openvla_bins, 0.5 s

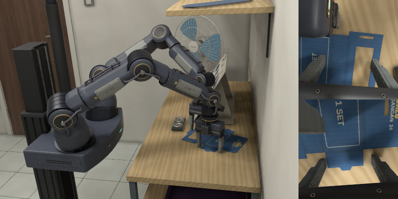R 251 197 1396, 7 93 37, 81 17 -56, 84. L 228 135 1482, -4 97 23, -82 -16 56, 84. Base. Camera 730, -7 -93 -37

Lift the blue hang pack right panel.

128 129 129 128 126 128 150 128 128 127 128 128 128 195 128 128 128
